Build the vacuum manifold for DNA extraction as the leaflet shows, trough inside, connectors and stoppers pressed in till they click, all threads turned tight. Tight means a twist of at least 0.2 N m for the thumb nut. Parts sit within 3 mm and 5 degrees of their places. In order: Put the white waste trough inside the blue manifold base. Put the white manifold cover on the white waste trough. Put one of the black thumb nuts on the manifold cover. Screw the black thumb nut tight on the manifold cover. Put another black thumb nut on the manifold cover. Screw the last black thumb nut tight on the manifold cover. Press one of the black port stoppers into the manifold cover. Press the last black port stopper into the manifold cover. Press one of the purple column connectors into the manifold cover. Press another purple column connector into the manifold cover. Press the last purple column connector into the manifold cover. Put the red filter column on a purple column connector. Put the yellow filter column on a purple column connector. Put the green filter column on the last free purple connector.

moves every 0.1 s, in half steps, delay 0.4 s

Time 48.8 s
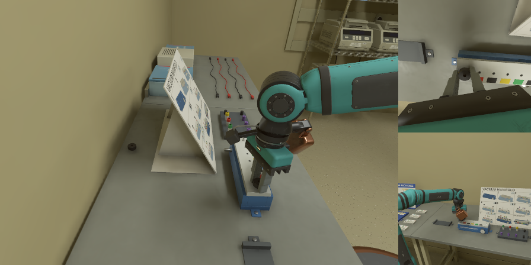C531 R542601356500600500479500598026

hold
R501498498499502502510
R501498498499502502509
hold
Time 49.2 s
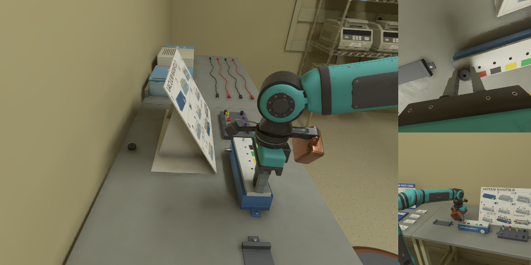C531 R542601356500600501508499600026

R503498500500500500500
R503498500500498500500
R503498500500466500500
R503498500500422500500
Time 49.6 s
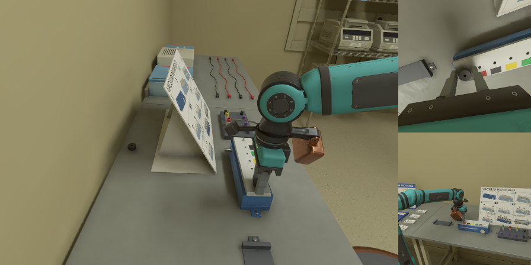C531 R542601356500600500509500600035

R503498500500384500500
R501496498502364501500
R501496498502358501500
R501496498502356501500
R503498500503356500500
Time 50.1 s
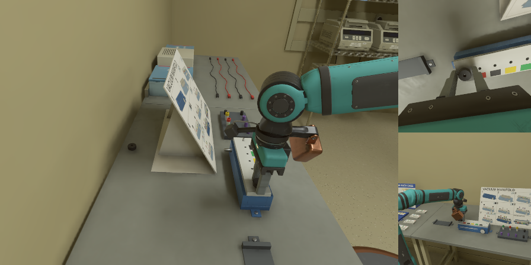C531 R542601356500600500493500600035

R503498500503354500500
R503498500500354500500
R503498500500354500500
R503498500500356500500
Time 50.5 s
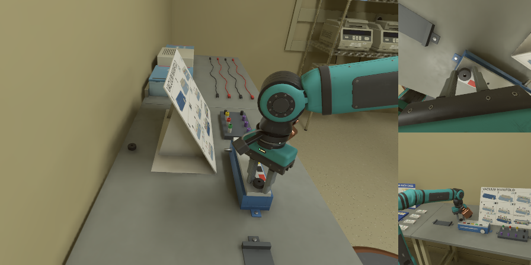C531 R542601356499600500424500565035

R501498498502356501500
R501498498502356501500
R501498498500354500500
R503498500500354500500
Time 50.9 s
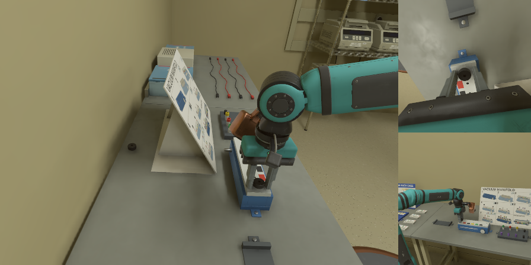C531 R542601356500600500401500488035

R503498500500354500500
R503498500500356500500
R503496500500356500500
R503496500500356500500
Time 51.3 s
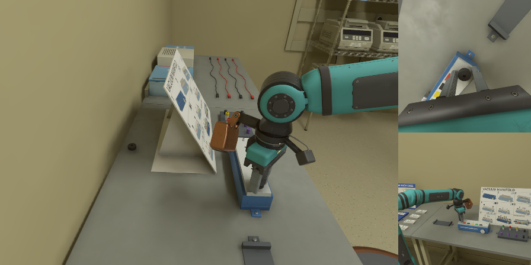C531 R542601356500600501441500419035

R503496500500354500500
R501498498500354500500
R501498498501356498500
R500498500501356498500
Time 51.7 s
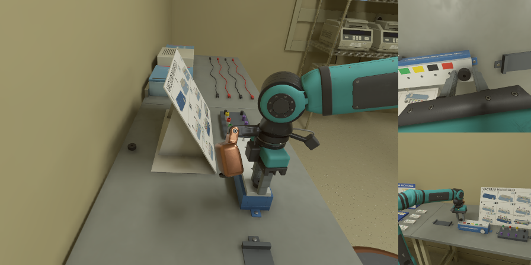C531 R542601356500600500530501405035

R502498501501356498500
R503498500500354500500
R503498500500354500500
R501498498500354500500
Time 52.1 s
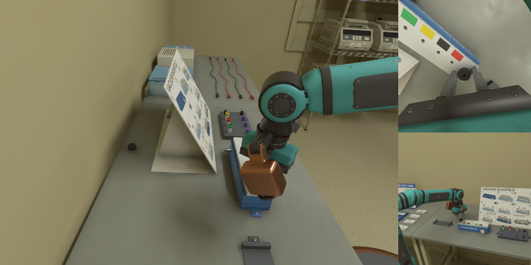C531 R542601356499600500586501449035

R501498498501356498500
R501498498501388498500
R503498500503434500500
hold
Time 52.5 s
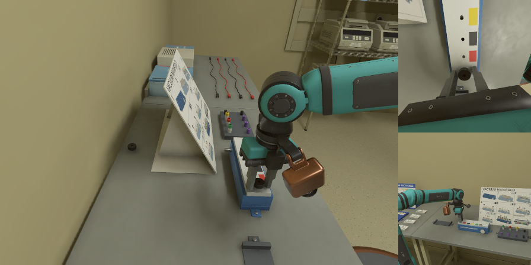C531 R542601356499600500592501538035

R503498500500492500465
hold
hold
hold
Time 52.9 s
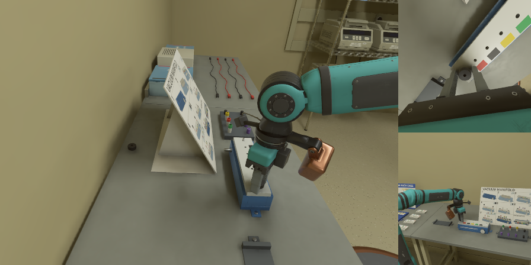C531 R542601356500600500557500582035

R501498498500502500500
R501498498500532500500
R501498498500578500500
R501498498499616502500
R501498498499636502500
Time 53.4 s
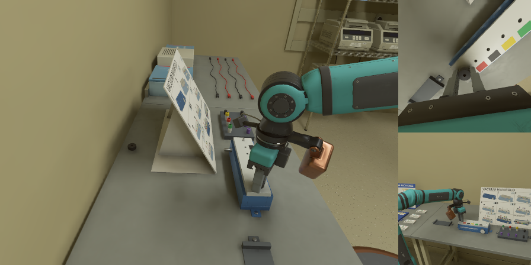C531 R542601356500600500554500584026

R501498498499642502500
R503498500499644502500
R503498500499644502500
R503498500499646502500
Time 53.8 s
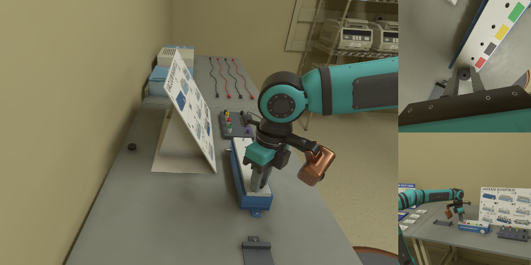C531 R542601356500600501579500561026

R503498500499646502500
R503498500500646503500
R503498500500644503500
R503498500500644503500
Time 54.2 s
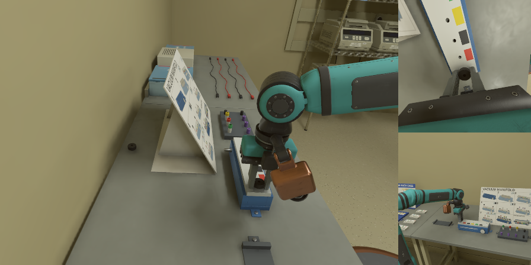C531 R542601356500600501599500484026

R503498500500646503500
R504498498500646503500
R504498498500646503500
R504498498500646503500
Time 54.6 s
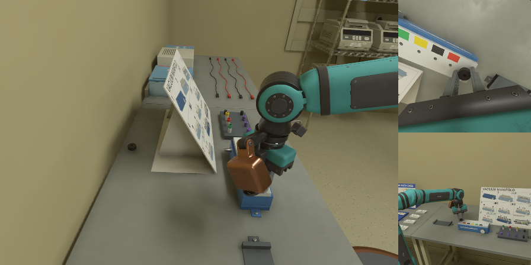C531 R542601356500600500555500417026

R504498498500646500500
R504498498500644500500
R504498498500644500500
R504498498499644502500
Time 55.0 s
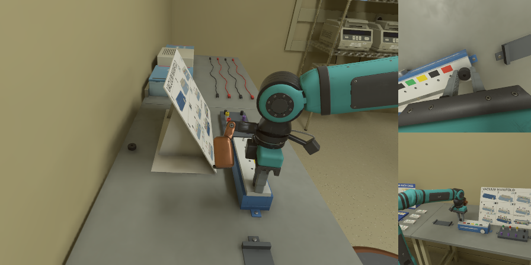C531 R542601356500600500476500403026

R502498497499646502500
R502498497499646502500
R502498497499646502500
R502498497499646502500
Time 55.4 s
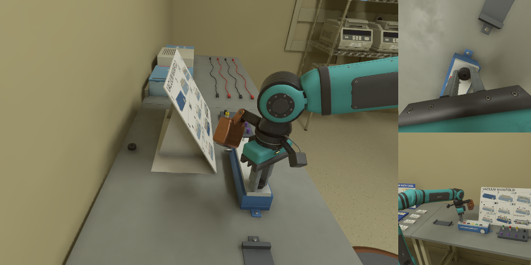C531 R542601356500600500412500452026

R502498497499646502500
R502498497499644502500
R502498497499644502500
R501498498499644502500
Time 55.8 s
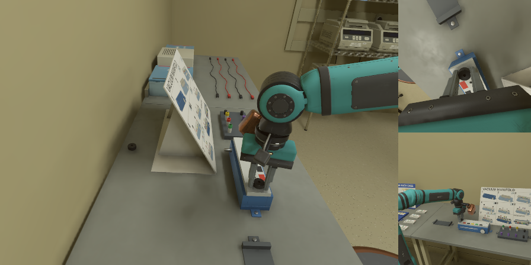C531 R542601356500600501405500533026

R501498498499612502500
R501498498499568502500
hold
hold
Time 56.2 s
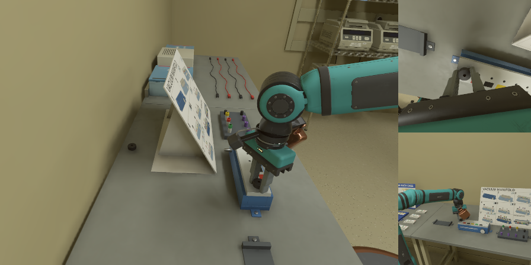C531 R542601356500600500460500592026

hold
hold
R501498498499500502510
R501498498499500502509
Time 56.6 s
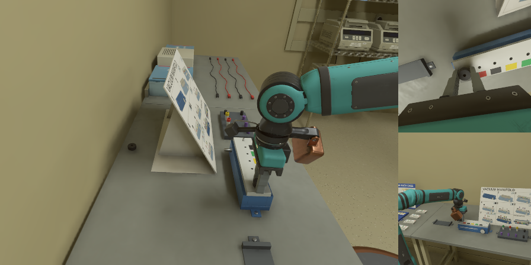C531 R542601356500600500509500600026

R501498498
hold
R501498498500486500500
R503498500500446500500
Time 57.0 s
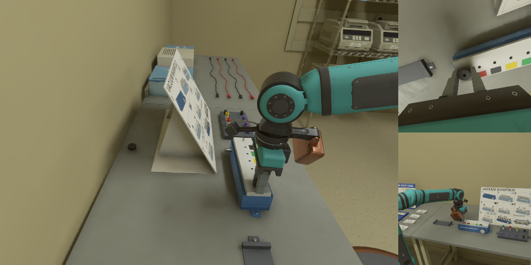C531 R542601356500600500509500600036

R503498500502402501500
R503498500502372501500
R501498498502360501500
R501498498503356500500
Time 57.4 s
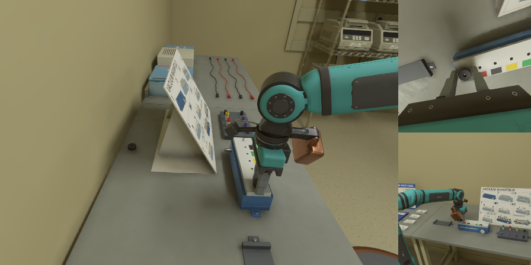C531 R542601356500600500500500600035

R501498498503354500500
R503496500501354498500
R503496500500354500500
R503498500500356500500
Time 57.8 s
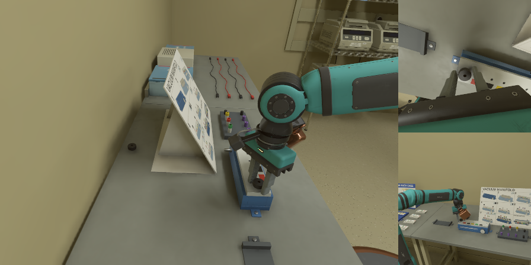C531 R542601356499600500432499573035

R503498500502356501500
R503498500502356501500
R503498500500354500500
R501498498500354500500
